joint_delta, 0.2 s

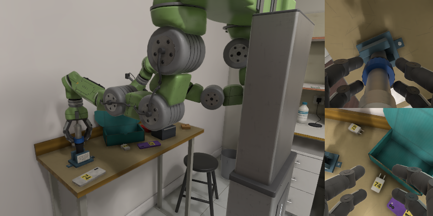R joints -24 -30 96 55 29 -106 131, 555 -14 244, 55 15 -82, 26 -97 0, 35, tips 18 -26 147, 18 25 147, -18 26 147, -18 -25 146. L joints 3 16 63 23 46 -128 108, 606 226 122, 0 0 -100, -42 -91 0, 41, tips 18 29 147, 18 -29 147, -18 -29 146, -18 29 147. Torso joints 735. Base. Camera -245 622 492, 64 -73 -25, -75 -66 2

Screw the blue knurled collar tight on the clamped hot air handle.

R500500500500500500500499t500500500i500501500m500500500r500500499 L500500540439478534754501t500500500i500500500m500499500r500500500 B500500500
